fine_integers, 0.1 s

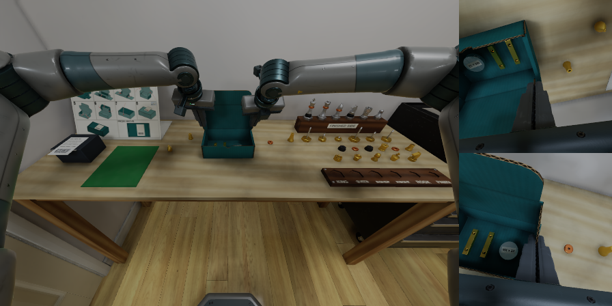R 700 -97 139, 60 6 -80, 12 -99 2, 2. L 699 108 138, 49 -3 -87, 10 99 2, 2. Base. Head 0 40. Camera 141 0 451, 76 0 -65, 0 -100 0
69988,-9742,13852,-29538,-1826,-9954,200,69947,10841,13848,1388,26243,-84,200,0,0,0,-9,7007

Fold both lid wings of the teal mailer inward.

69202,-9055,12777,-29127,236,-11776,0,69143,10158,12942,-404,25092,47,39,-11,2,3,-22,7005
